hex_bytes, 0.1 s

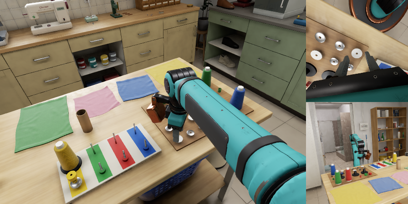R 66 527 464, 0 100 0, -38 0 -93, 48. Camera 579, -3 63 78, 100 6 0

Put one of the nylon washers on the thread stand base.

7FC80380E8008008008FD
